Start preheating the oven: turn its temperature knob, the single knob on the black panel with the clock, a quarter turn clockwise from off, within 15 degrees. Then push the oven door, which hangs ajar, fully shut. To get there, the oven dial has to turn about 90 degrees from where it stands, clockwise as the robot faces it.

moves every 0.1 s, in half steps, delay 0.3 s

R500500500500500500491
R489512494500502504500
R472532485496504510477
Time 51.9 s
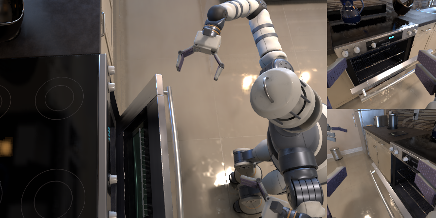C564 R535762413467521408407508535120e600785502 L558763310414529541544503590120e626799248

R452554472494506518500
R434570460492510523463
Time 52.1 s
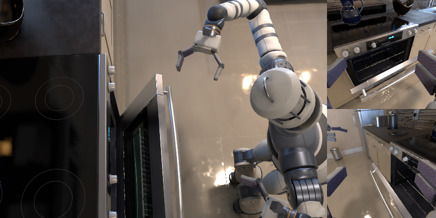C564 R535762413467521408407507535120e600785502 L558763310414529541544503590120e626799248

R425578449494514526500
R422582443494518526485
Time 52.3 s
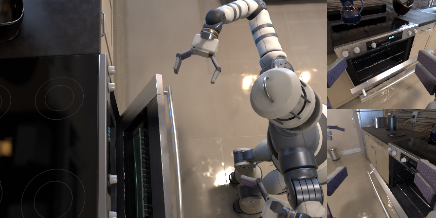C564 R532765411465518408407504536112e599785502 L558763310414529541544503590120e626799248

R425578440497522525500
R431570438498522522500
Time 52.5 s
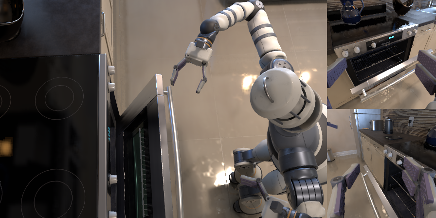C564 R525772407461513409408497539081e597786501 L558763310414529541544503590120e626799248

R437564431501522523488
R436564429505526522500e406430439
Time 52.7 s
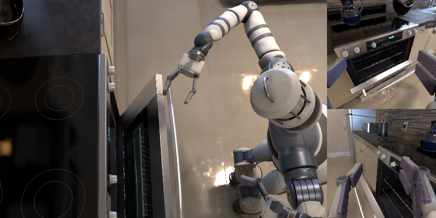C564 R518780401455507411411490544065e592786500 L558763310414529541544503590120e626799248

R432564429511532521500
R431566427517538519500
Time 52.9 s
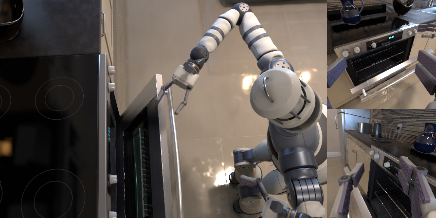C564 R511786394449503414415484550062e585786497 L558763310414529541544503590120e626799248

R436560425520540518500
R445552425521540515500
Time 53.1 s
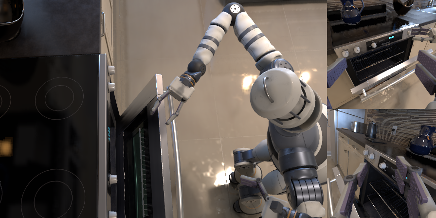C564 R505792387442500418421477556054e576780492 L558763310414529541544503590120e626799248

R450544426522540512500
R458538429522540512500
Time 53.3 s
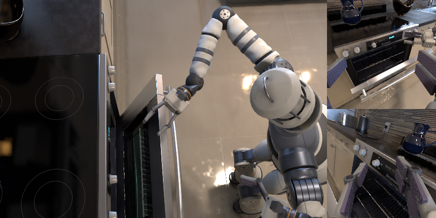C564 R498798380433500426429469564054e565774483 L558763310414529541544503590120e626799248

R465532432522540511500
R470530432522538511500
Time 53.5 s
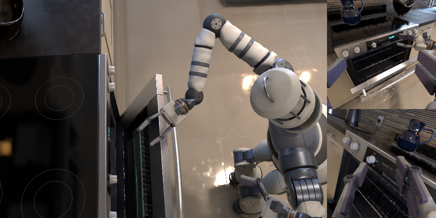C564 R493803372424501435440461570054e555770470 L558763310414529541543503590120e626799248

R474526431524538510500
R477528429523538508500
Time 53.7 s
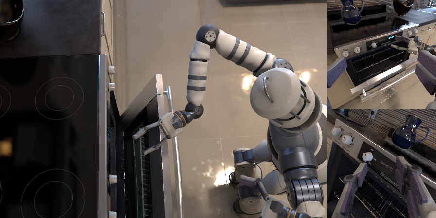C564 R489806366416502445450454574054e548768456 L558763310414529541543503590120e626799248

R483526427523540508500
R485526428521540509500
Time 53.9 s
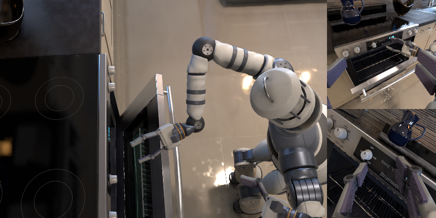C564 R486809359410502456461447575054e544769443 L558763310414529541543503590120e626799248

R488524434518536508500
R489522446516530507500
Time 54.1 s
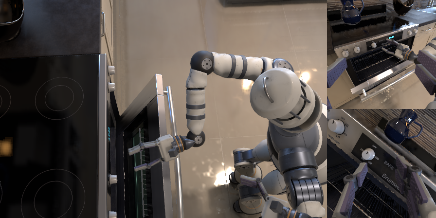C564 R483812352405503467472440575054e542771430 L558763310414529541543503590120e626799248

R494516464512522504500
R499508481
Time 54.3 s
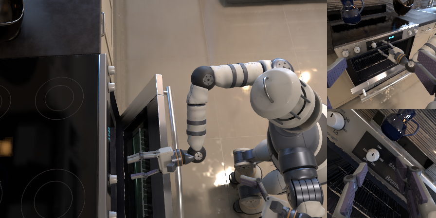C564 R482814346402502480484434574054e543774416 L558763310414529541543503590120e626799248

hold
R499500498500500500500
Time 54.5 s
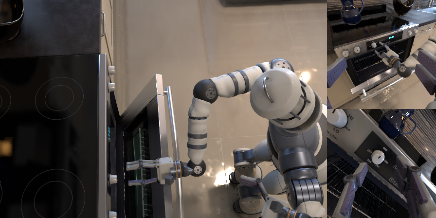C564 R480816341401500490492431572054e545779406 L558763310414529541544503590120e626799248

hold
hold
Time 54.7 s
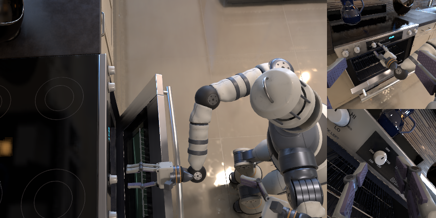C564 R480817339400500493495429570054e546782401 L558763309414529541544503590120e626799248

R482500499
R464502497
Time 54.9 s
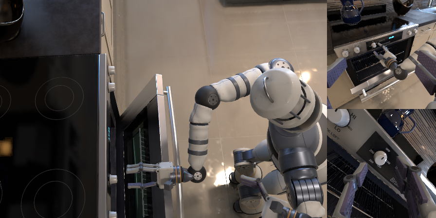C564 R480817339400500493495429570054e546782401 L558763310414529541544503590120e626799248

R450502495
R448502494
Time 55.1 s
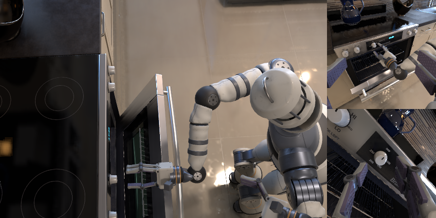C564 R479817339400500493495429570054e546782401 L558763310414529541544503590120e626799248

R450502495
R459502495
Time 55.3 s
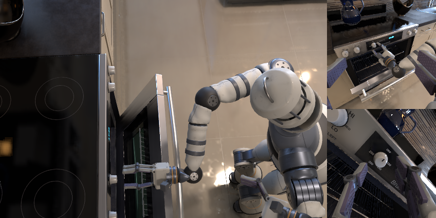C564 R476817339400500493495429570054e546783400 L558763310414529541544503590120e626799248

R475502497
hold
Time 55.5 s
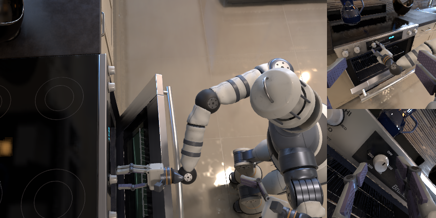C564 R471817338400500493495429570054e547785399 L558763310414529541544503590120e626799248

hold
R500498500500500500461
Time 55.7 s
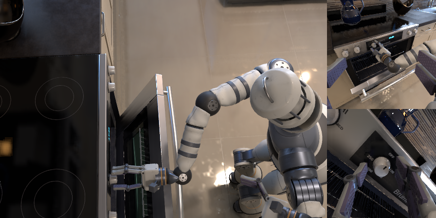C564 R467817338400500493495429570054e547787398 L558763310414529541544503590120e626799248

R500498500
hold
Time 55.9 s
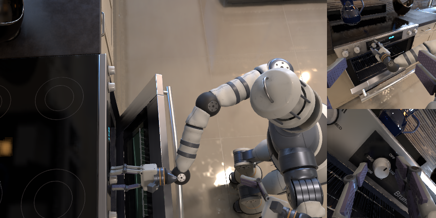C564 R466817338400500493495429570054e547788398 L558763310414529541544503590120e626799248

hold
hold
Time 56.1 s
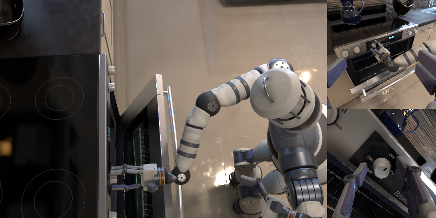C564 R466817338400500493495429570054e547787398 L558763310414529541544503590120e626799248

hold
hold
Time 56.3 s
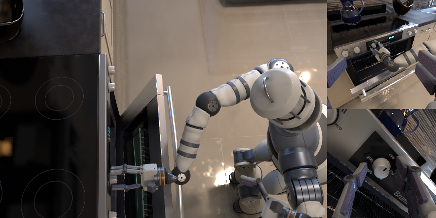C564 R466817338400500493495429570051e547787398 L558763310414529541544503590120e626799248

hold
hold
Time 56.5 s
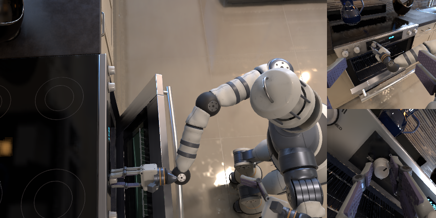C564 R466817338400500493495429570032e547787398 L558763310414529541544503590120e626799248

hold
R500500500487500499500
R500500500471500499500
R500500500446500496500
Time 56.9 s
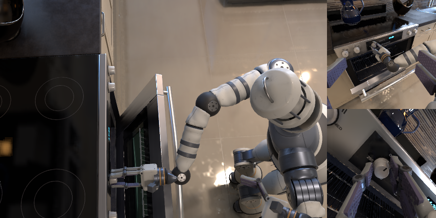C564 R466817338400500493495429570032e547787398 L558763310414529541544503590120e626799248

R500500500427500496500
R500500500406500493500
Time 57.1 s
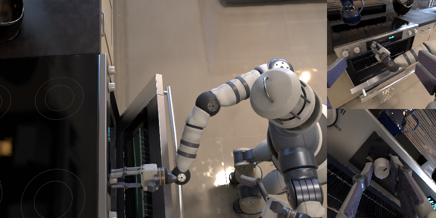C564 R466817338400500493495433574032e547788398 L558763310414529541544503590120e626799248

R500502500396500493500
R500502500388500492500
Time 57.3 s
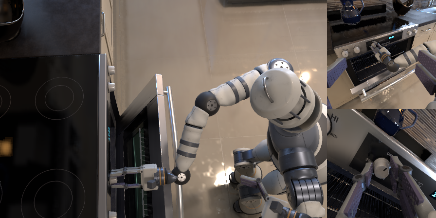C564 R466817338400500493494448585032e547789399 L558763310414529541544503590120e626799248

R500502500390500491500
R500502500399500492500e499526507
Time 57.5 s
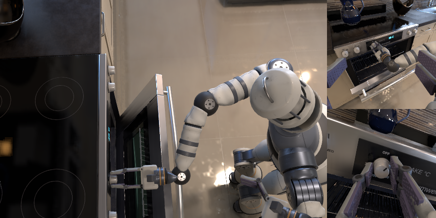C564 R466817338400500493493478597032e546791400 L558763310414529541544503590120e626799248

R500502500410500492500
R499502498432500493500
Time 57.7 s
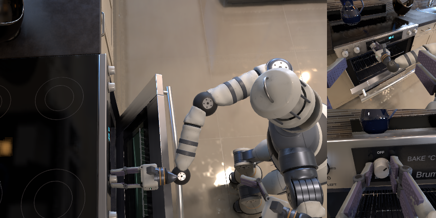C564 R466817338400500493493515599032e546795402 L558763310414529541544503590120e626799248

R499502498453500496500
R499502498475500497500
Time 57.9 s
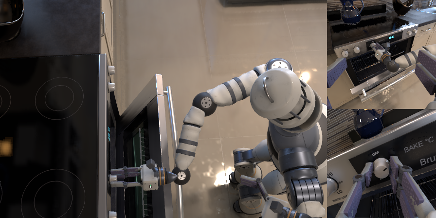C564 R466817338400500493494547588032e545798403 L558763310414529541544503590120e626799248

hold
hold
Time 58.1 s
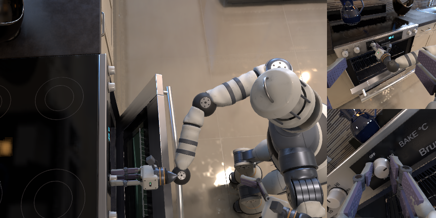C564 R466817338400500493495565576032e546799403 L558763310414529541544503590120e626799248

hold
R499502498502500499518
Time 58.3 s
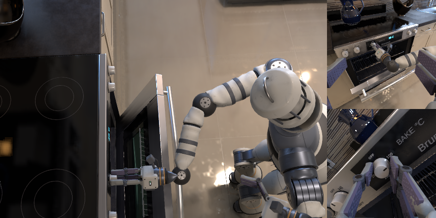C564 R466817338400500493495571571032e546800403 L558763310414529541544503590120e626799248

hold
hold
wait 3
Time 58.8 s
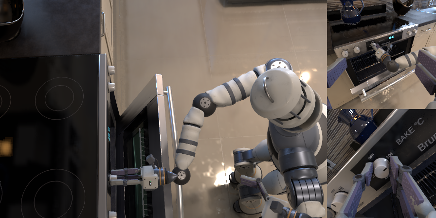C564 R466817338400500493495571571032e546800403 L558763310414529541544503590120e626799248

hold
hold
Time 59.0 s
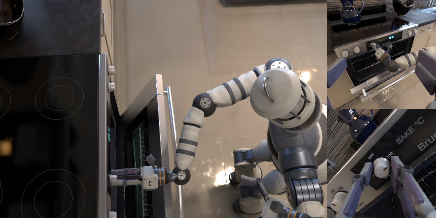C564 R466817338400500493495571571043e546801403 L558763310414529541544503590120e626799248

hold
hold
R525500503
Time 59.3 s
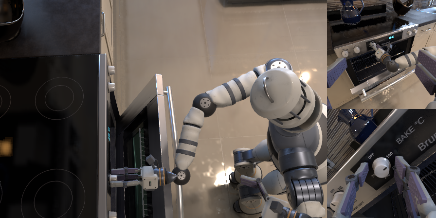C564 R466817338400500493495570571050e546800403 L558763310414529541544503590120e626799248

R552504505502498499491
R573508504510490494500
R580514506521482489475
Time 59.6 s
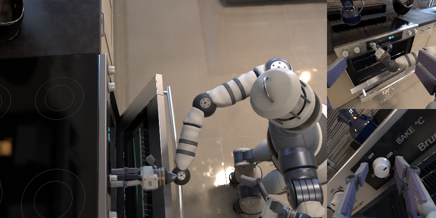C564 R466817338400500493495570571050e546800403 L558763310414529541544503590120e626799248

R583518507528478484500
R583524507530476483461
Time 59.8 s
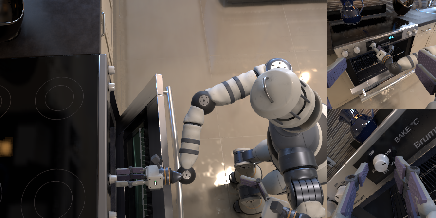C564 R473818338400501492495570572050e545800406 L558763310414529541544503590120e626799248

R582526505530476483500
R584530504530476483490e493474531
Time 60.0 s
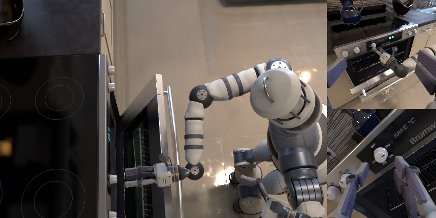C564 R481819339401506485493564576043e543799411 L558763310414529541544503590120e626799248

R584532504530476483500
R583534507530476483500
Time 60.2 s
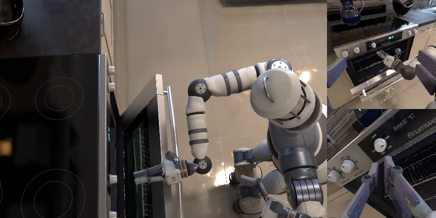C564 R489821339403513478489557582010e541796416 L558763310414529541544503590120e626799248

R581538508529476481500
R581540508529476481500
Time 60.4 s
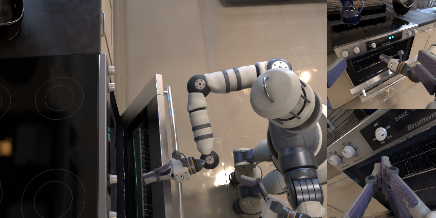C564 R497824340406521472485549586000e541794419 L558763310414529541544503590120e626799248

R580544506529476481500
R578546505530476483500
